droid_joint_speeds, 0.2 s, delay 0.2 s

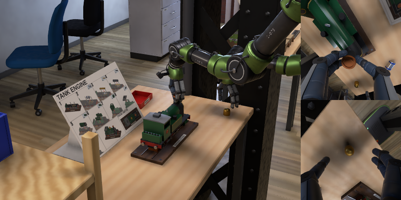R joints 7 -3 92 -18 -62 -145, 467 -294 919, -11 8 -99, -78 61 13, 104, tips 0 -61 145, 12 59 147, -12 59 147. L joints -26 29 64 9 -61 163, 613 -51 1005, -11 9 -99, 75 -65 -14, 16, tips 0 17 144, 12 -17 146, -12 -16 145. Torso joints 830. Base. Camera -81 1423 1756, 44 -79 -42, -88 -48 -2

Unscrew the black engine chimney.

[0.00, 0.00, 0.00, 0.00, 0.00, 0.00, 0.18, 0.000, 0.000, 0.000, 0.000, 0.000, 0.000, 0.000, 0.000, 0.000, -0.01, -0.02, 0.03, -0.01, -0.01, 0.01, 0.99, 0.000, 0.000, 0.000, 0.000, 0.000, 0.000, 0.000, 0.000, 0.000, 0.000, 0.000, 0.000, 0.00]
